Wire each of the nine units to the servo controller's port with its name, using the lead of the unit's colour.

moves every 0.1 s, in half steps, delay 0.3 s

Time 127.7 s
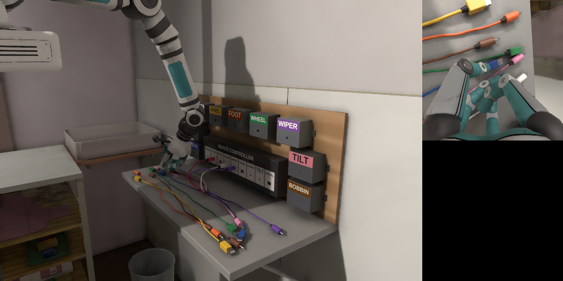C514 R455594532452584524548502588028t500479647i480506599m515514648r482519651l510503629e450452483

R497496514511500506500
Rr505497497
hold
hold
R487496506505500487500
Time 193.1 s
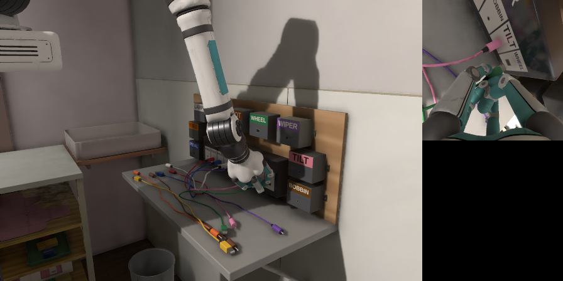C514 R533585458540576551574507433014t500485650i480506598m511514646r495511645l509503629e473442425

R514494509512496510500
R514498509511498509500
R508502503
R503502500
R501502499
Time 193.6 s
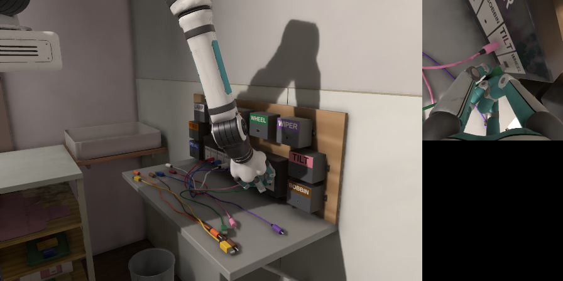C514 R535585460536575556574514434014t500485650i480506598m511514646r495511645l509503629e473444424

R501500501502496496500
R501498501506494492500
R507498505503498497500m499499500
R511496509496504504500t500508497m498497500
R511494509494504505500
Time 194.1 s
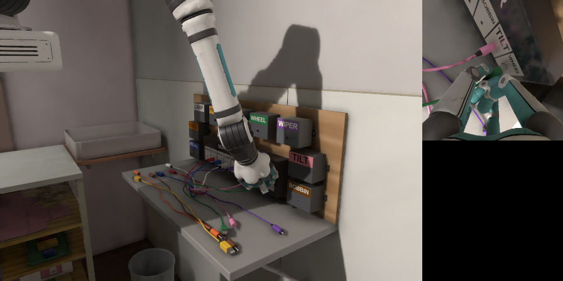C514 R536586460535574558575514436014t500485650i480506598m510514646r495511645l509503629e473446423

Rm498497500
hold
R503498503t500509497r504495497
hold
hold
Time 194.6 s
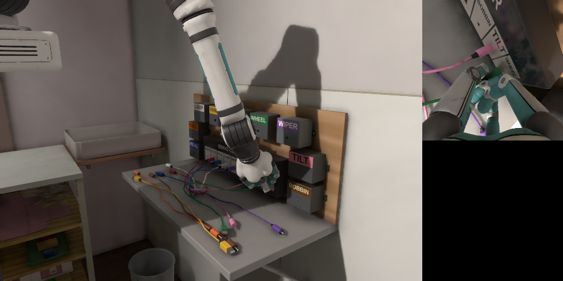C514 R538585461534575556574515435013t500485651i480506598m509513647r494510645l509503629e473446424

hold
Rt500499500m502503500r500500499
Rt500493501r497503500
Rm503503500
Rt500493501m503503500
Rt500493501r498503500
Rt500493501m504503500r497504500
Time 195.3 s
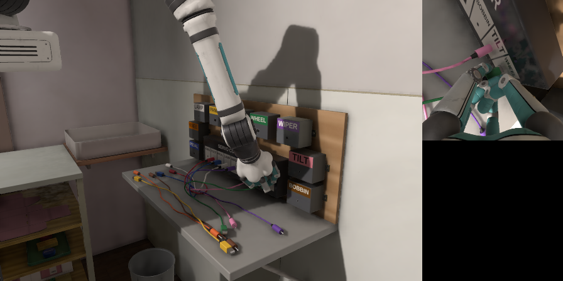C514 R538585461534575556574515435018t500481652i480506598m510515647r492511645l509503629e473446425

Rt500493500m504503501r497504500
Rt500499499m505503502r498503501
Rt500503497m504502502r499501501
Rt500504498m503500501
Rm502499501
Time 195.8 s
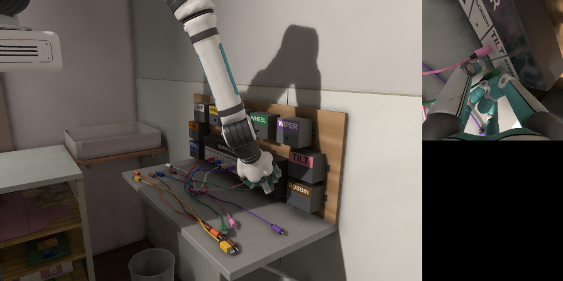C514 R538585461534575556574515435030t500471653i480506598m511516646r489516645l509503629e473446425

Rm501498501
R499498501500502500500m500498500
R496500501496510498500m500499500
R491502502489520497500
R490502504485526498500t500502499m500501500
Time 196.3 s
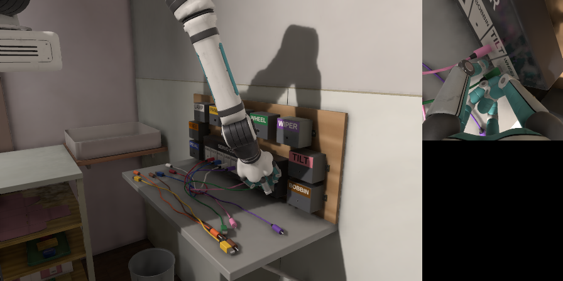C514 R538585461535575556574515434027t500475651i480506598m512516647r488517646l509503629e473446425

R491500502483528496500t500504497
R490502501483526496500t500505497
R492502500486524497500t500504498m500501500
R493500498492516500500t500503499r500500501
Rt500502499
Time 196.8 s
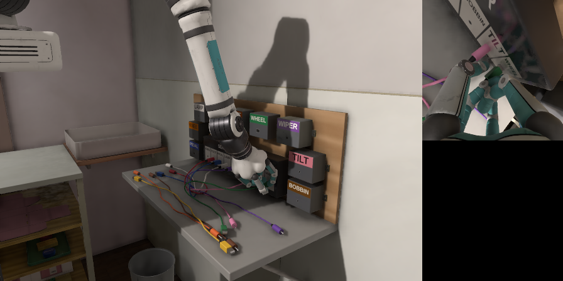C514 R537586462546580539559505420025t500478649i480506598m511515647r488517646l509503629e472442431

R499498499
hold
Rt500505500m498497500r502497500
Rt500512494r505493496
Rt500514492m498497500
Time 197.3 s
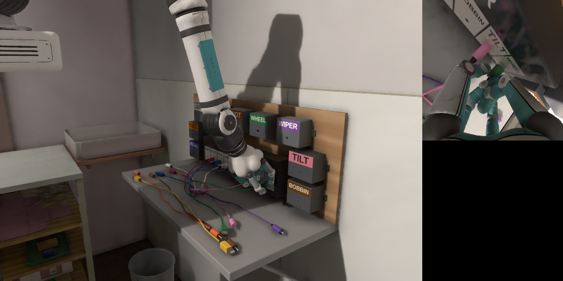C514 R537587461550581530552500415023t500482647i480506598m511516647r488517647l509503629e471440436

Rt500515490m498497500r505493496
Rt500514490r504493496
Rt500514490
Rm499496500
hold
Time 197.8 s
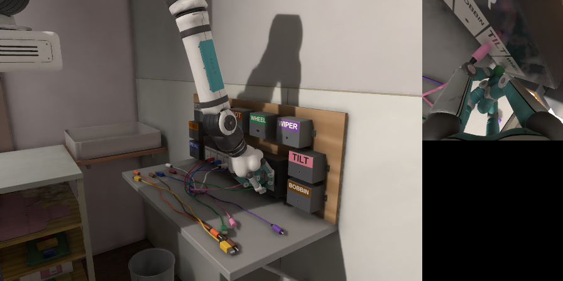C514 R537587461550581530552500414015t500489644i480506598m510515648r491515646l509503629e471440436

Rr502493497l500501501
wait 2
R499496501l499500500
R501494504l498499500
R504494507
R508494509l498498501
R512494510
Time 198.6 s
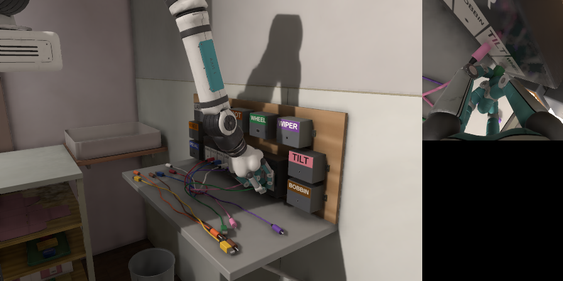C514 R537587461550581530552500414015t500489644i480506598m510515649r491515646l510504629e471440437

R514494512m501496499r504492496l499498502
R516492512
R518492514
R518492514
hold
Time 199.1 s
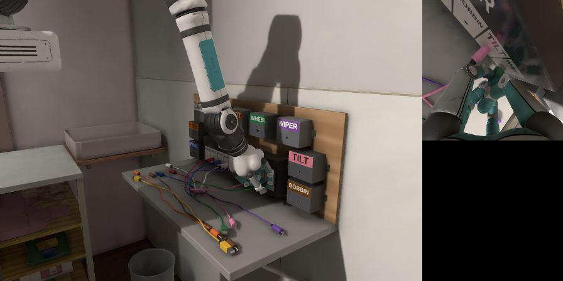C514 R537587462549582530551500414015t500490643i480506598m508515649r489516646l509502629e471440437

Rl500501501
Rl500502502
Rt500510498m499492498r504493500l499502503
Rt500522487m493483491r507489496
Rl497501503
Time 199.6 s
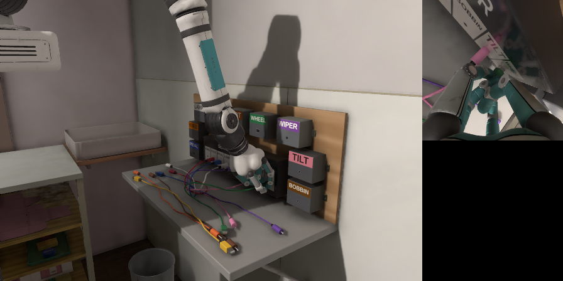C514 R538587463549582529551500414015t500491643i480506598m507516649r489517646l510503629e471440438

Rr507489494l498500501
Rl498498500
Rl498496499
Rl498494499
hold
Rl501501501
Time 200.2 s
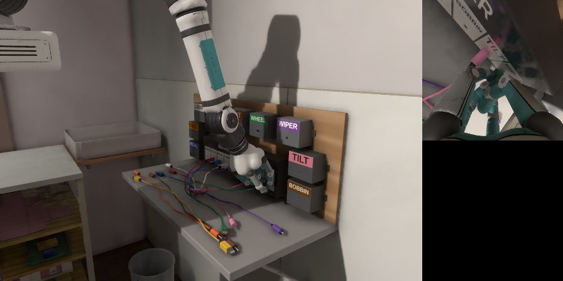C514 R537586463549582530552500414015t500493644i480506598m505517649r489518649l509503630e471440438

hold
hold
R521496511l501502500
R525494512l501503499
R528494515
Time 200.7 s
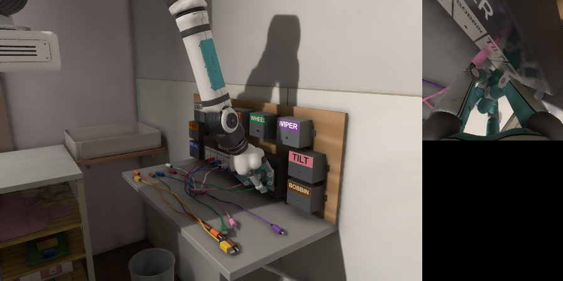C514 R537586463549582530552500414015t500494644i480506598m505518649r489519649l509502630e471440438

R532494517
R532494517
hold
R528494515503500494500
Rl499497501
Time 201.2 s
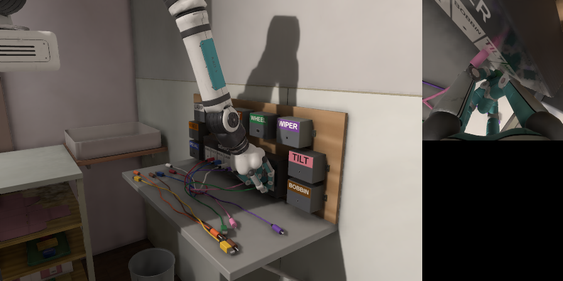C514 R538586464548582529551500414015t500494643i480506598m503518648r488518649l510505629e471441439

Rl498495501
R529494514l497494502
R532494517l497495502
R536492521l497498503
Rl499501501
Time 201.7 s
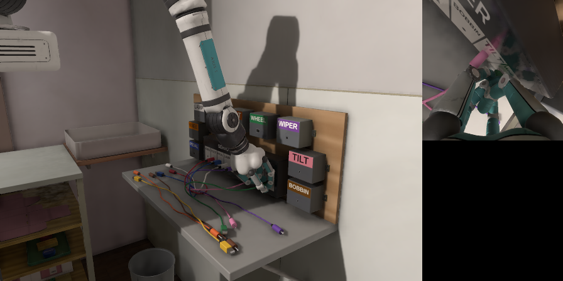C514 R538586464549582529551500414015t500494644i480506598m503518648r488518649l509501629e471441439

Rl501504500
Rl501507500
Rl501509499
Rl500509500
R519494509l499506500
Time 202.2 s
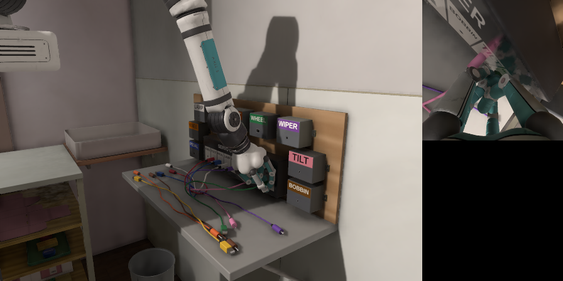C514 R539586465549582529551500414015t500494643i480506598m502518648r488518649l510502629e471441439

R511494503l499500501
R504494499
R499496496
R496496496
R496496496
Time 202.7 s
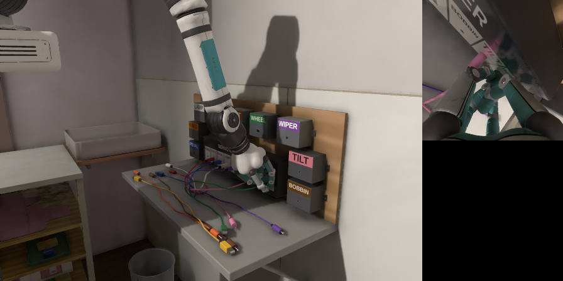C514 R539586464550582529551500414015t500494644i480507598m503518648r489519649l509508630e471440439

hold
hold
Rt500490500m513495499r504488496l501496499
Rt500486502m516498500
Rt500485502m516499500
Rt500485501m514497498r503490496
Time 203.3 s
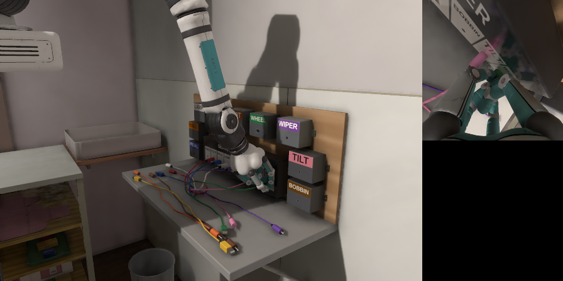C514 R538586464550581530552500414015t500494644i480506598m504518649r489519649l508507631e471440438

Rt500496500m509494497
Rt500501499m504492497r503490496
Rt500506500m498492498r503490496
Rm494494500r503490496
Rt500502500m491496500r504490496
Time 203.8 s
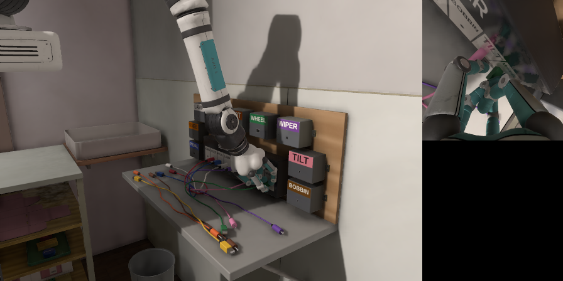C514 R538586463550581530551500414025t500476645i480506598m516514646r491514648l510504630e471440438

Rm488498499r504490495
Rm486499498r505489495
Rm486498497r505489495
R494498503m492497496
R495488494m502497497
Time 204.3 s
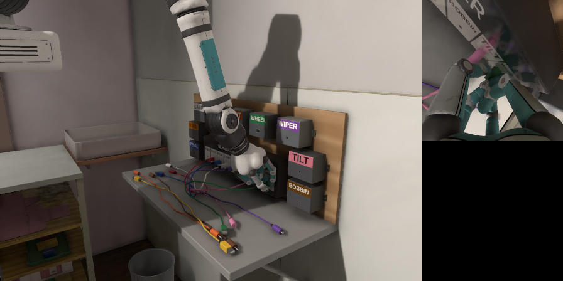C514 R539586463551581530551500414019t500481645i480506598m509514648r489513649l510504630e471440438

R495478486500498500500m506498499
R485466487500492500500m507499500
R480472493500492500500m505501501r504491496
hold
Rt500499501
